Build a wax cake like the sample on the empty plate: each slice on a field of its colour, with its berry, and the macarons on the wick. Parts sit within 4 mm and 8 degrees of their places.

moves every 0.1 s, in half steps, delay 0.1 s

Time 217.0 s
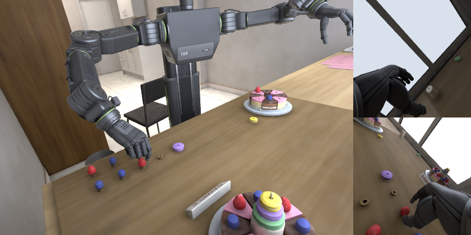C527 R467582353502600507592501460019t512517604i513562605m505536562r492534555l482533550e421512423 L636525423515593466462537585060t513497605i517424605m504425605r490424602l477423591e642504530

R501520502t500503500i500498500
R500510503t500509500i500492500
Rt500512500i500489500
R500502503t500506500i500493500
R500500503t501504499i501496499r500500499l500500499
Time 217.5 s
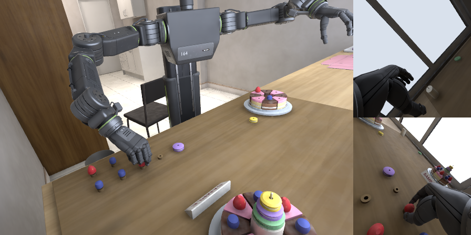C527 R467585353502600507592501460009t512524605i513556606m505536562r492534555l482533550e422513422 L636525423515593466462537585060t513497605i517424605m504425605r490424602l477423591e642504530

Rt501508497i501492497m500500498r500500497l501500498
Rt501511496i501490496m500500497
Rl501500498
Rt501512497i502489497m500500497r500500498l501500498
Rm500500497r500500498
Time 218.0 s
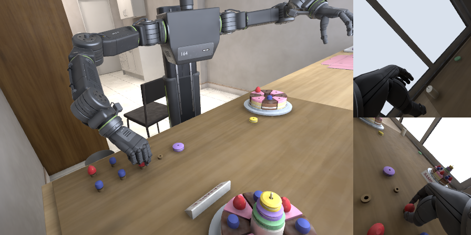C527 R467585353502600507592501460008t513525604i513555605m505536559r492534552l483533548e422513423 L636525423515593466462537585060t513497605i517424605m504425605r490424602l477423591e642504530

Rr500500498l500500498
Rm500500497r500500498l500500498
R498496501
R500482503m500500498r500500498l500501498
R504464505
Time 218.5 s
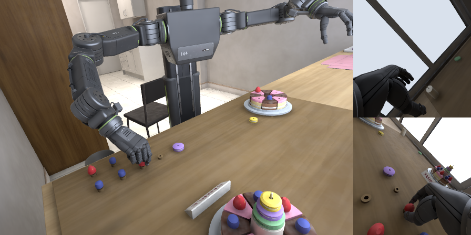C527 R467584353502600507592501460008t513525604i514555605m505536555r492534550l482533545e422513423 L636525423515593466462537585060t513497605i517424605m504425605r490424602l477423591e642504530

R527452520m500501498r500501498e488472507
R553450538e484466509
R581458557e490468510
R598468570e495468506
R610478576e505472496
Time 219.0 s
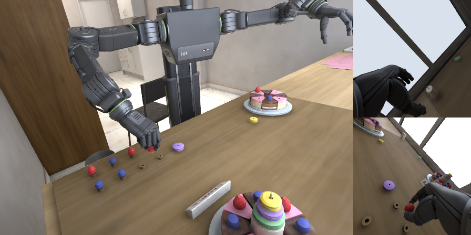C527 R479575361502600506591501460008t513525604i514555605m505537553r492535548l482534544e418506425 L636525423515593466462537585060t513497605i517424605m504425605r490424602l477423591e642504530

R612482579e516474488
R614482578e524474482
R612482579e532478479
R612482579e537480476
R612484579e544480473
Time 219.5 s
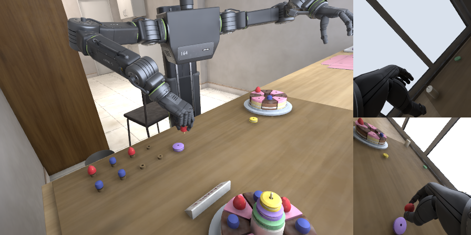C527 R503572378501600506592501460008t513525604i514555605m505537553r492535548l482534544e423501422 L636525423515593466462537585060t513497605i517424605m504425605r490424602l477423591e642505530

R612480579e554484468
R612484579
R611482577
R611482577
R611482577
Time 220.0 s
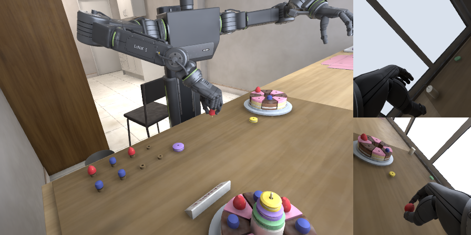C527 R527568394502600506592501460008t513526604i514555605m505537553r492535548l482534544e437497415 L636525423515593466462537585060t513497605i517424605m504425605r490424602l477423591e642504530

R612484579
R612484579e602494473
R611482577e608494478
R611482577e610496484
R608484577e613496492
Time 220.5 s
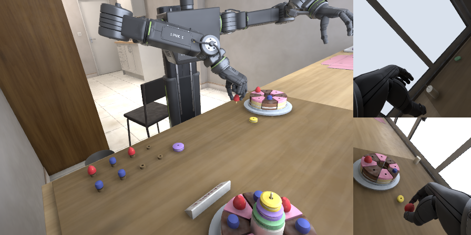C527 R552565410502600507592501460008t513526604i514555605m505537553r492535548l482534544e459496409 L636525423515593466462537585060t513497605i517424605m504425605r490424602l477423591e642504530

R604486575
R599492571
R582504559
R563518546
R538524529
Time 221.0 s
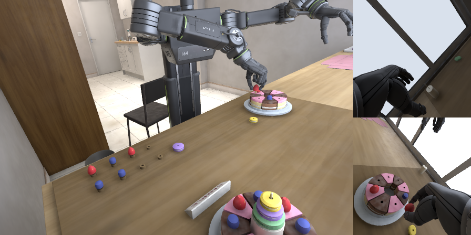C527 R572564424502600507592501460008t513526604i514555605m505537553r492535548l482534544e481497410 L636525423515593466462537585060t513497605i517424605m504425605r490424602l477423591e642504530

R519522516
R505514506
hold
hold
hold
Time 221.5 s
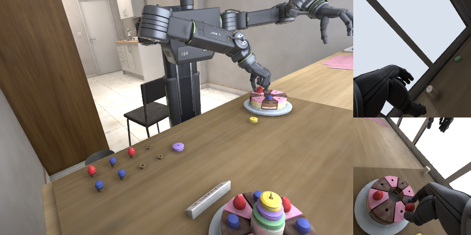C527 R575568426502600507592501460008t513526604i514555605m505537553r492535548l482534544e484500410 L636525423515593466462537585060t513497605i517424605m504425605r490424602l477423591e642504530

hold
hold
R496500501
hold
hold
R496498501
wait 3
R498502501t502511497i501489497r500501499l500501499
R500506503
R501510504
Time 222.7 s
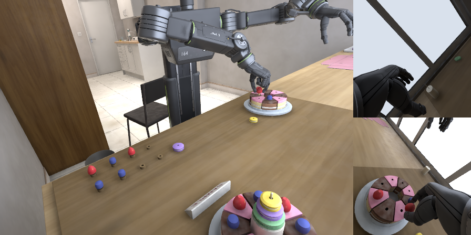C527 R575568426502600507592501460008t513526604i513555605m505537553r492535547l482534543e484500410 L636525423515593466462537585060t513497605i517424605m504425605r490424602l477423591e642504530

R502510506
R502512506e508504501
R500512507
R499512506
R498510504
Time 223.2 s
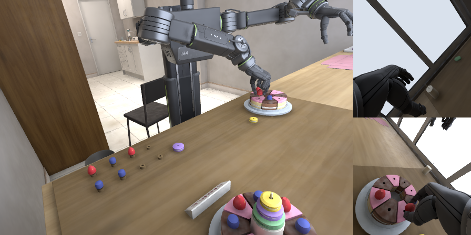C527 R576571427502600507592501460008t513525604i513555605m505537553r492535547l482535543e485502410 L636525423515593466462537585060t513497605i517424605m504425605r490424602l477423591e642504530

R498510501
R498510501
hold
hold
hold
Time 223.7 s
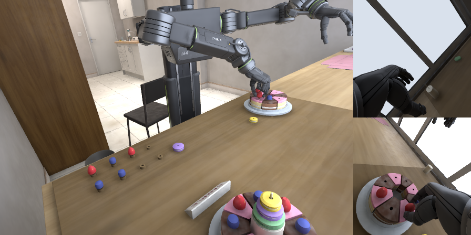C527 R576573427502600507592501460008t513525604i513555605m505537553r492535547l482535543e486503410 L636525423515593466462537585060t513497605i517424605m504425605r490424602l477423591e642504530

hold
R497500500
hold
R496502501
Rt500509498i501492498
R497500502t500503499i500497499
Rt500499500i500501500
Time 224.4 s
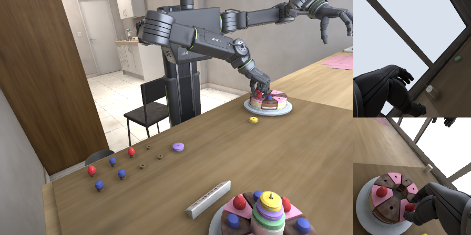C527 R576573427502600507592501460008t513525604i513555605m505537553r492535547l482535543e485503410 L636525423515593466462537585060t513497605i517424605m504425605r490424602l477423591e642504530

Rt500499500i500501500
Rt500498500i500502500
Rt500498500i500502500
Rt500497500i500503500
Rt500496500i500502500m500499503r500500501l500500501
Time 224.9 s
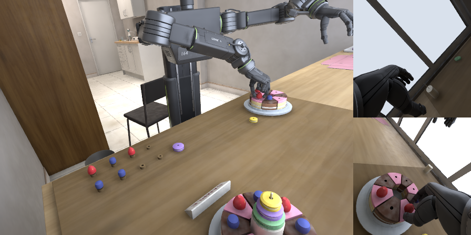C527 R576573427502600507592501460013t513522604i513558605m505537553r492535547l482535543e485504410 L636525423515593466462537585060t513497605i517424605m504425605r490424602l477423591e642504530

Rm500499506r500499503l500499503
Rm500499506l501498504
R498496501m500500505r500499506l500499504
R498482501m500500504
R497464500m500500502l500500502
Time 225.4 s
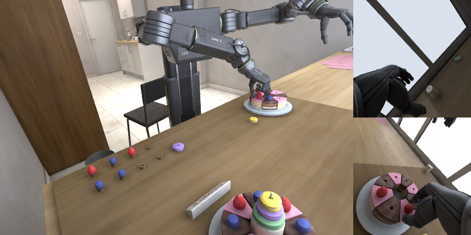C527 R576573427502600507592501460016t513519604i513560605m505536560r492534553l482533547e485503410 L636525423515593466462537585060t513497605i517424605m504425605r490424602l477423591e642504530

R492444499m500500502r500500502
R481436494t500498500i500502500l500500501e474456499
R452444478500496500500l500500501e448456496
R420464462l500500501e412466492
R393488449500494500500e384486491
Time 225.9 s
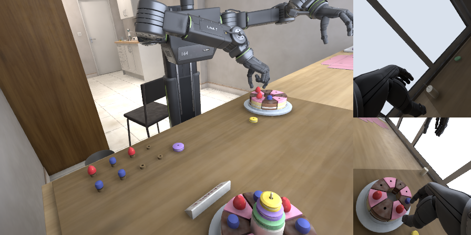C527 R569562424502600506592500461019t513518604i513562605m505536562r492534555l482533549e477495409 L636525423515593466462537585060t513497605i517424605m504425605r490424602l477423591e642504530

R380502444500492500500e376496496
R376510442500492500500e375500505
R378512441500492500500e372498514
R378514441501492502500e378502523
R378512441501492502500e384502531
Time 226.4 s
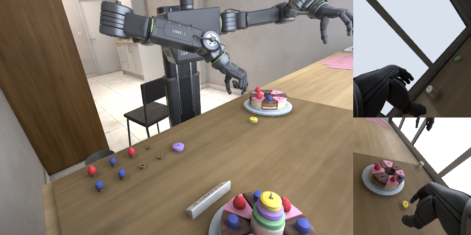C527 R544563411503600506594500466019t513517604i513562605m505536562r492534555l482533549e450495411 L636525423515593466462537585060t513497605i517424605m504425605r490424602l477423591e642504530

R376512442501492502500e388504537
R376512442500492500500e395510542
R378512441500492500500e400516546
R378512441500492500500e411522548
R378512441500492500500
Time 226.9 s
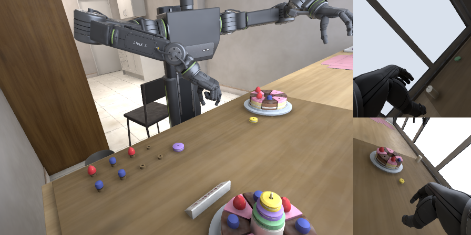C527 R517566398502600507596500472019t513517604i513562605m505536562r492534555l482533549e426497420 L636525423515593466462537585060t513497605i517424605m504425605r490424602l477423591e642504530

R378512441500492500500
R378512441498492501500
R378512441498492501500
R378512441498492501500
R380512441500492500500e473514527
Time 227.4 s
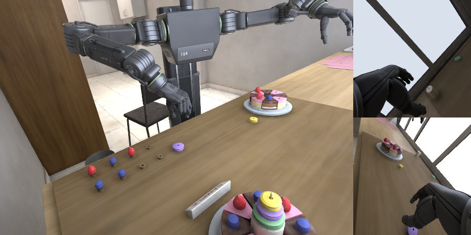C527 R491569385502600507597499477019t513517604i513562605m505536562r492534555l482533549e412504431 L636525423515593466462537585060t513497605i517424605m504425605r490424602l477423591e642505530

R380512441500492500500
R380512441498492501500
R384512443500492503500
R392514447500492503500
R409518457498494501500
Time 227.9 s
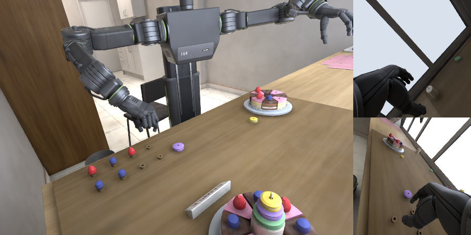C527 R466571372502600508598499483019t513517604i513562605m505536562r492534555l482533549e409507434 L636525423515593466462537585060t513497605i517424605m504425605r490424602l477423591e642504530

R432524468498496501500
R457526482
R479524491
hold
hold
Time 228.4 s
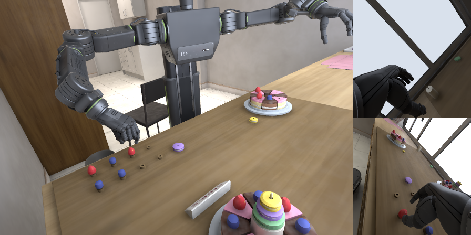C527 R456577368502600507599500484019t513517604i513562605m505536562r492534555l482533549e411509432 L636525423515593466462537585060t513497605i517424605m504425605r490424602l477423591e642504530

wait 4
R501498502
hold
R502498503500498500500
hold
hold
hold
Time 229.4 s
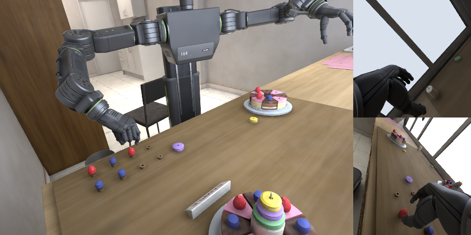C527 R457577368501600507599500485019t513517604i513562605m505536562r492534555l482533549e411509432 L636525423515593466462537585060t513497605i517424605m504425605r490424602l477423591e642504530

R499512498
R499524498
R499536498e514506485
R499536498
R500526500
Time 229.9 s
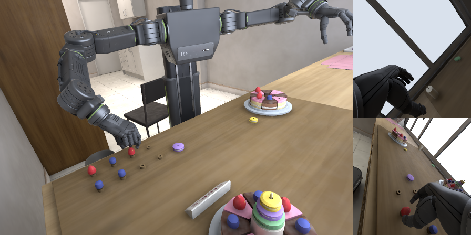C527 R456582367501600507599500485019t513517604i513562605m505536562r492534555l482533549e413510430 L636525423515593466462537585060t513497605i517424605m504425605r490424602l477423591e642504530

R498518501498502501500t500503500i500498500
R500508503t500509500i500492500
R500504503t500512500i500489500
Rt500502500i500496500
Rt500505498i500495498m500500499
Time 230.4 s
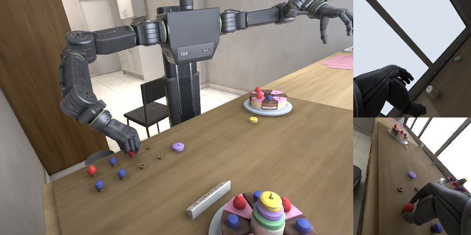C527 R456584367501600507599500484009t513524605i513556606m505536562r492534555l482533549e413511430 L636525423515593466462537585060t513497605i517424605m504425605r490424602l477423591e642504530

Rt501510497i502491497m500500497r500500498l501500498
Rt501512496i501490497
Rm500500497r500500497
Rt501511497i501490497m500500497l500500498
Ri502489497r500500498
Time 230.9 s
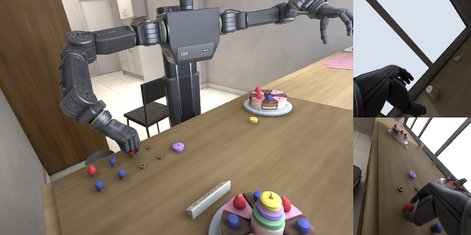C527 R456585367501600507599500484008t513525604i513555605m505536558r492534552l482533547e413511430 L636525423515593466462537585060t513497605i517424605m504425605r490424602l477423591e642504530

Rm500500497r500500498l500500498
hold
R500496503m500500497r500500498l500501498
R501482502
R506464505m500501498r500500498l500501498
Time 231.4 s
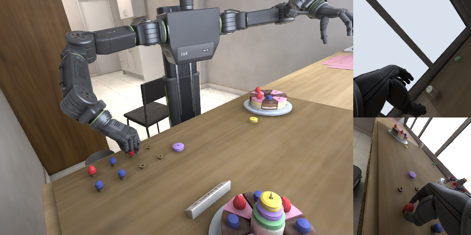C527 R456584367501600507599500484008t513525604i513555605m505536554r492534550l482534544e413511430 L636525423515593466462537585060t513497605i517424605m504425605r490424602l477423591e642504530

R530452518
R559450534
R591458547m500501499r499501499l500501499
R610468559e500484497
R620478563e510482490 Le499494498
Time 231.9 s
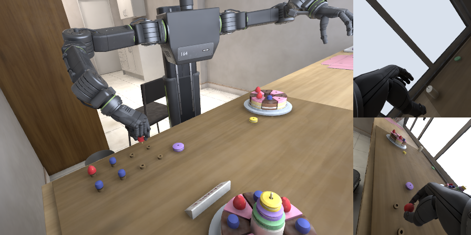C527 R470575374500600507599501484008t513525604i513555605m505538553r492534548l482535543e410508432 L636525423515593466462537585060t513497605i517424605m504425605r490424602l477423591e642504530

R624482565e519482481
R624482565r500501499e529484472
R624482565e535484467
R623482566e546478461 Le502504499
R623482566e557472456
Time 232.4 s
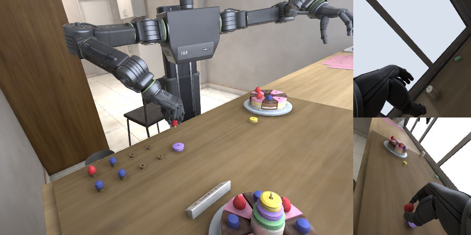C527 R496571387500600507599501484008t513525604i513555605m505538552r491535547l482535543e416503427 L636525423515593466462537585060t513497605i517424605m504425605r490424602l477423591e642503530

R624480565e569466452
R624480565
R623482566
R623482566
R623482566e605462458
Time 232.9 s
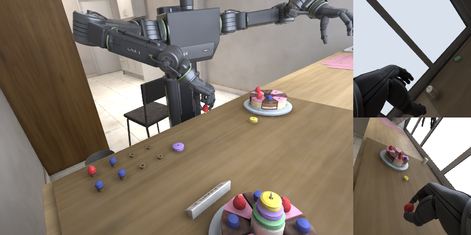C527 R523568401500600507599501485008t513525604i513555605m505538552r491535547l482535543e433496417 L636525423515593466462537585060t513497605i517424605m504425605r490424602l477423591e642505530

R624482565e616464462
R623482566e622468470
R624482565e622478477
R622482565e625488485
R622482565e623494492
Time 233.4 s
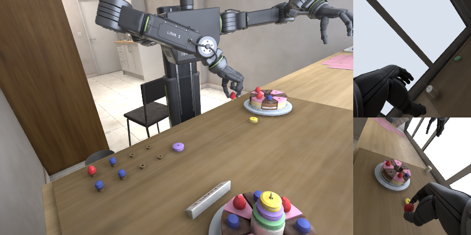C527 R550564415500600507599501485008t513525604i513555605m505538552r491535547l482535543e459489410 L636525423515593466462537585060t513497605i517424605m504425605r490424602l477423591e642504530

R622482565e624494501
R623482563e626498510
R623488563500500497500e625504518
R622496562e625514525
R618504560e620520531
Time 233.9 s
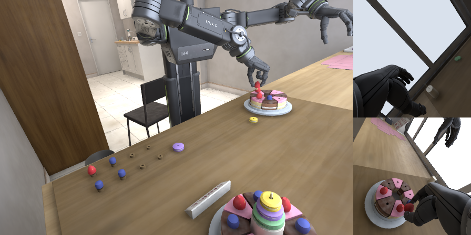C527 R577561428500600507599501485008t513525604i513555605m505538552r491535547l482535543e486489413 L636525423515593466462537585060t513497605i517424605m504425605r490424602l477423591e642504530

R610510556e612530535
R593518549e590550528
R572524537e563566518
R544526523e539568509
R521524509e520556503
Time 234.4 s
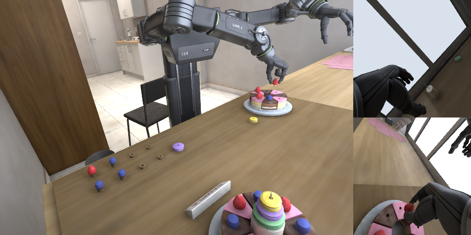C527 R597565438501600507599500485008t513525604i513555605m505538552r491535547l482535543e504498418 L636525423515593466462537585060t513497605i517424605m504425605r490424602l477423591e642504530

R507516502
hold
hold
hold
hold
hold
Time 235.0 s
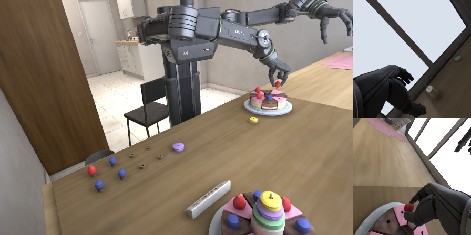C527 R598568439501600507599500485008t513525604i513555605m505538552r491535547l482535543e505502418 L636525423515593466462537585060t513497605i517424605m504425605r490424602l477423591e642504530

R494500499
R493500500
hold
R496498501
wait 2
R498500501
R500506503
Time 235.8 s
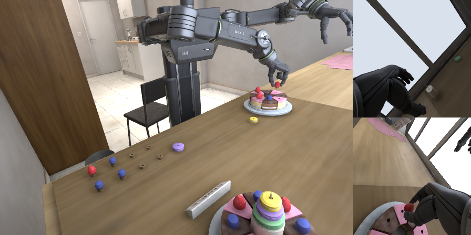C527 R598568438501600507599500485008t513525604i513555605m505538552r491535547l482535543e505502418 L636525423515593466462537585060t513497605i517424605m504425605r490424602l477423591e642504530

R500510503
R501512504e507518502
R501512504498500501500e507522502
R501512504e503528500
R500510503e500528500
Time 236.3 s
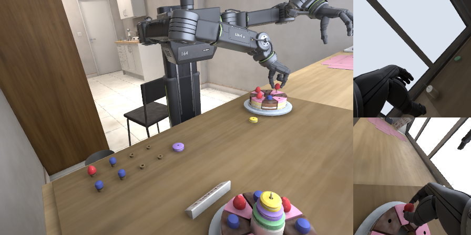C527 R598570439501600506599500485008t513525604i513555605m505538552r491535547l482535543e505506418 L636525423515593466462537585060t513497605i517424605m504425605r490424602l477423591e642504530

R498510501500500500500e500530500
R496508501e496526498
hold
hold
R498498501
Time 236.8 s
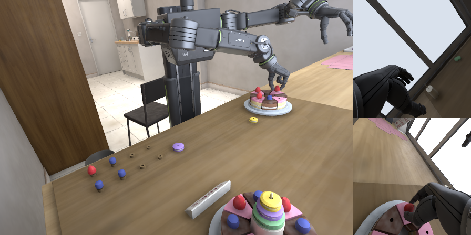C527 R598572439501600506599500485008t513525604i513555605m505538552r491535547l482535543e505510418 L636525423515593466462537585060t513497605i517424605m504425605r490424602l477423591e642505530

hold
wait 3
R497502502
R497504502e501518502
R497506502e498528501
R497506500t501508498i501492498r500501500e498528501
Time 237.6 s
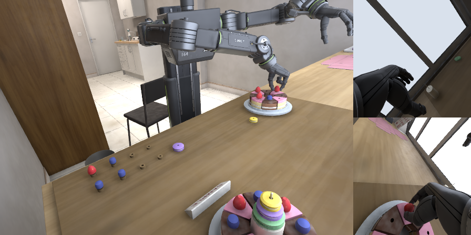C527 R598573439501600507599500485008t513525604i513555605m505538552r491535547l482535543e504512418 L636525423515593466462537585060t513497605i517424605m504425605r490424602l477423591e642504530

Rt500503499i500497499r500501500
Rt500499500i500501500r500499500
Rt500499500r500499500
Rt500498500i500502500
Rt500498500i500502500
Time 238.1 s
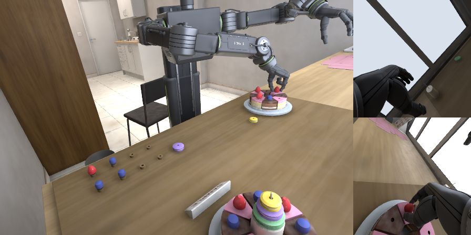C527 R598574439501600507599500485012t513523604i513557605m505538552r492535547l482535543e504514418 L636525423515593466462537585060t513497605i517424605m504425605r490424602l477423591e642504530

Rt500498500i500502500
Rt500497500m500499502r500500501l500500501
R497494502m500500505r500499505l501497503
R497480502i500501500m500500506r500499504l500499504e500506500
R496462501m500500505l501498503e496506498
R492444496t500499500m500500504r500500502l500500504e491494494
R480434490500502500500t500497500i500502500m500499503
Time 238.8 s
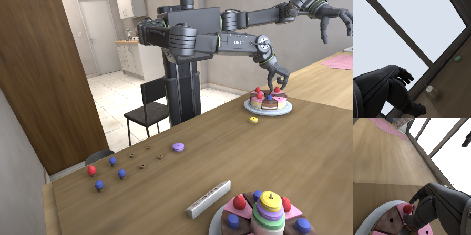C527 R598570439501600506599500485016t513520604i513559605m505537559r492534551l482533546e503514417 L636525423515593466462537585060t513497605i517424605m504425605r490424602l477423591e642504530

R453446473500504500500m500499503r500500502l500500503
R423464452500508500500m500500501r500500502
R398486436500510500500m500500501
R387498427500512500500r500500502e388494465
R381506426500512500500e380494471
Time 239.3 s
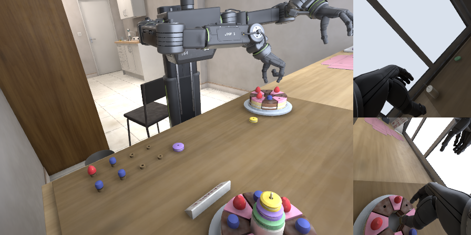C527 R585561430501600506598500480019t512517604i513561605m505537562r492534554l482533550e486511410 L636525423515593466462537585060t513497605i517424605m504425605r490424602l477423591e642504530

R381508426501512502500 Le500502497
R381510426501512502500
R383508425501512502500
R381510426500512500500
R381510426500512500500
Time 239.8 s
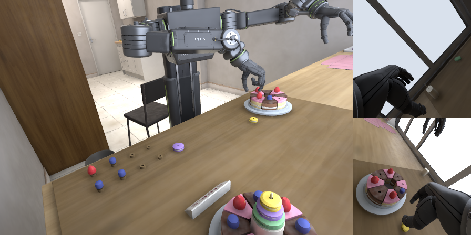C527 R560563414502600506596500471019t512517604i513561605m505537562r492534555l482533550e460510408 L636525423515593466462537585060t513497605i517424605m504425605r490424602l477423591e642504530

R381508426501512502500
R384508426501512502500
R384508426501512502500
R384508426500512500500
R383508425500512500500e414498538
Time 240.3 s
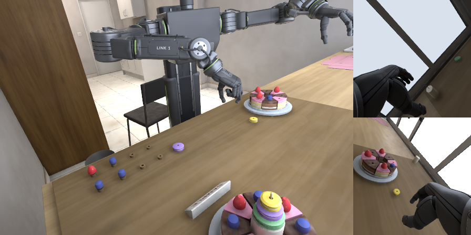C527 R535565397503600507593500463019t512517604i513561605m505537562r492534555l482533550e437511414 L636525423515593466462537585060t513497605i517424605m504425605r490424602l477423591e642504530

R383508425500512500500e424494538
R384508426500512500500
R384508426498512501500
R384508426498512501500
R384508426498512501500
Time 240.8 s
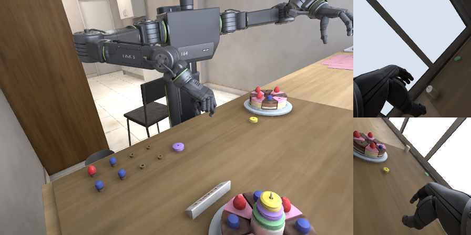C527 R513567383504600507590500456019t512517604i513561605m505537562r492534555l482533550e424511421 L636525423515593466462537585060t513497605i517424605m504425605r490424602l477423591e642504530

R384508426501512502500
R384508426500512500500
R384508426500512500500e480502517
R384508426498512501500e487500512
R384508426498512501500e495500504
